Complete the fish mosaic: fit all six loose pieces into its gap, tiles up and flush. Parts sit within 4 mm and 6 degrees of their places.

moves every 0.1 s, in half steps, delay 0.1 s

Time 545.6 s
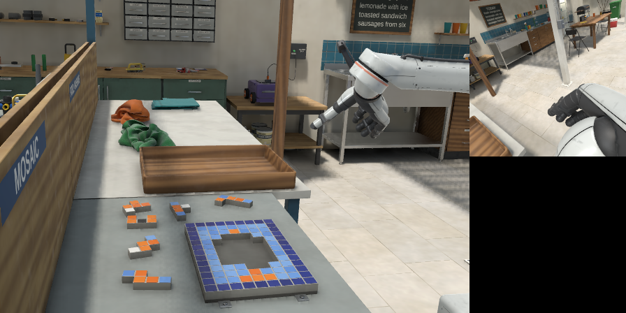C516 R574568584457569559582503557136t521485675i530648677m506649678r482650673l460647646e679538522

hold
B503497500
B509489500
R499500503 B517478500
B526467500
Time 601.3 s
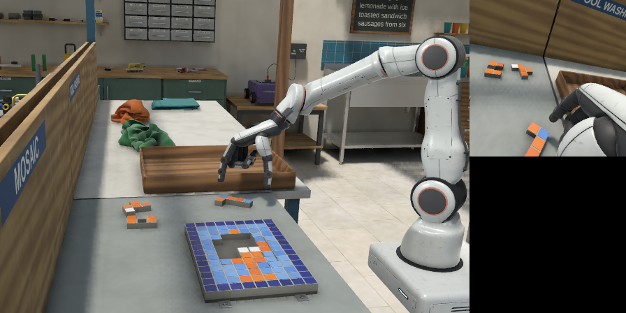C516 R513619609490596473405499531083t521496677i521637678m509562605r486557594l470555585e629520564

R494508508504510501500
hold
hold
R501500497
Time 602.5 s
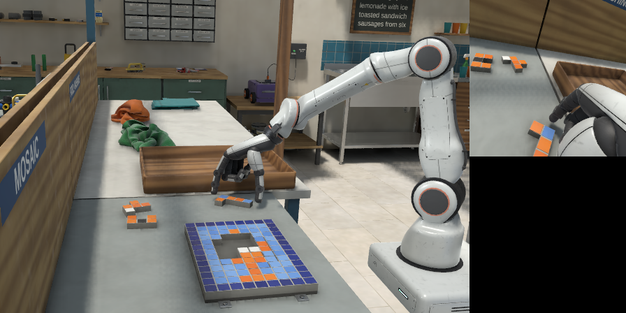C516 R507630607489596475408499538083t521496677i521637678m509562605r486557594l470555585e625520566

R502524499
R500516500
hold
hold
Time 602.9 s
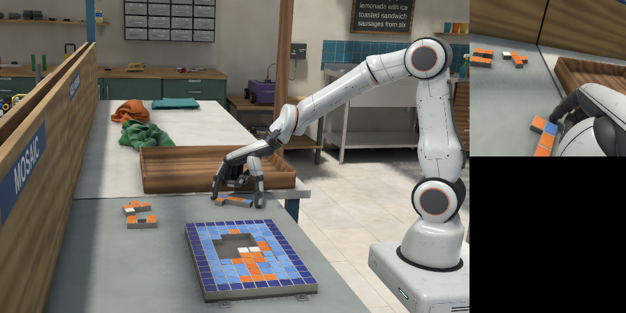C516 R507634607489596475408500539084t523494676i521637678m509562605r486557594l470555585e623521567

Rt498501500
Rt498502500
R503500495t497502500
R503490495
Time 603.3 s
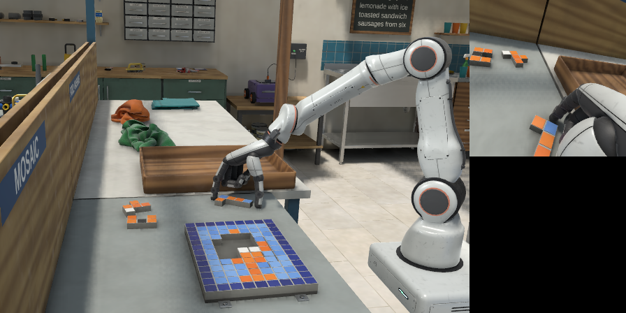C516 R507634607490596475408500539083t523495676i521637678m509562605r486557594l470555585e622521567

R501486497t499504501i500497501
R500488500t500509501i500491501m500500497r500500498l501501498
Rt501513502i500486502m500499495r500500496l501501496
Rt500499500i500502500m500500501r500500501l500500501
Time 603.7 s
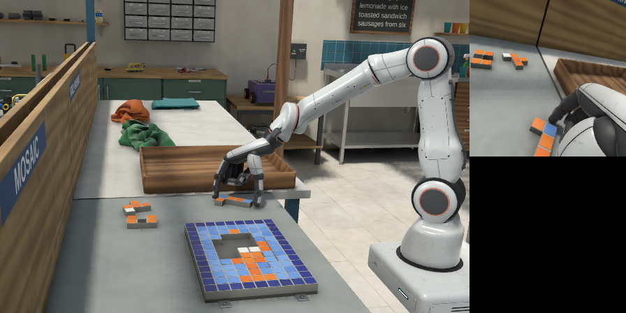C516 R508632607489596475408499538076t521500677i521633679m509562605r486557593l470555584e624521566

Rt500493499i500507499
Rt500492498i500507498l500500502
Rt500501499i500499499
Rt500504500i500496500
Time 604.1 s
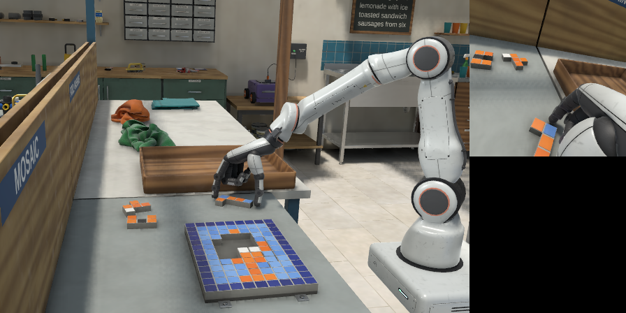C516 R508632607488596475408499538079t521498677i521635678m509562605r486557594l469555585e624521566

Rt500506500i500494500
Rt500506500i500495500
Rt500505500i500495500
Rt500505500i500495500
Rt500505500i500494500
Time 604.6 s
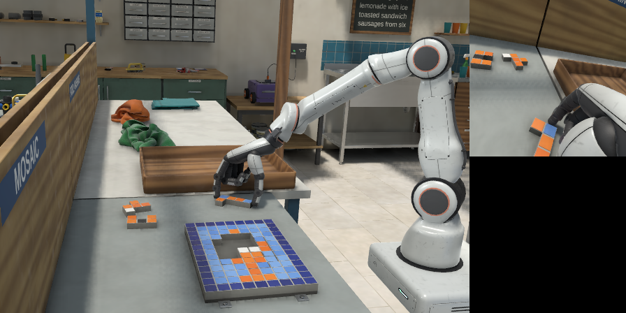C516 R508632607488596475408499538067t521506676i521627678m509562605r486557594l470556585e624521566

Rt501516500i501484500m500500496r500500496l501500497
Rt501528499i501473499m500499495
Rt501531499i502470499m500500495r500500496l501501496
Rt501533498i502468498m500500495r500500496l501501496
Rm500500496r500500496
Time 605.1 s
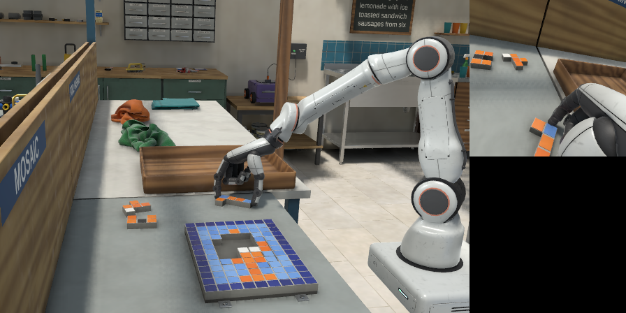C516 R507632607488596475408499538065t521507677i521626678m509562600r486557589l470556580e624521566

Rm500500496r500501496l500501497
Rm500500496r500501496l500501497
Rm500500496r500501496l500501497
Rm500500496r500501496l500501497
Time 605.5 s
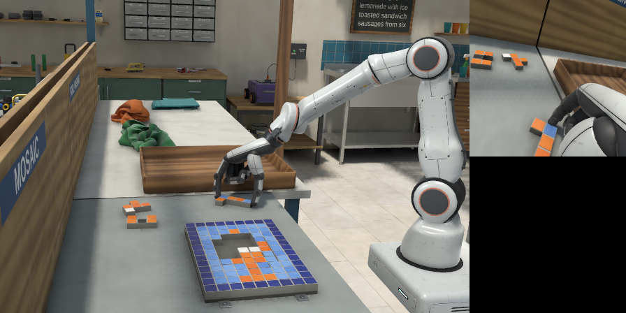C516 R507632607488596475408499538065t521508677i521626678m509562594r486558584l470558576e624521566

hold
R499498498m500501497r500502498l500501498
hold
Rm500502498r499502498
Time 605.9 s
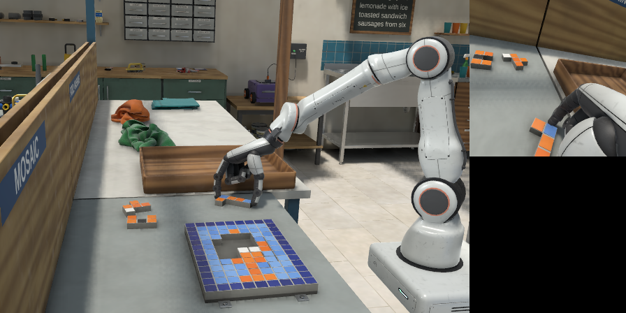C516 R507632607488596475408499538065t521508677i521626678m509563590r486559581l469559573e624521566

hold
hold
R500480494500498500500
R500462485500492500500
R498452473502480499500
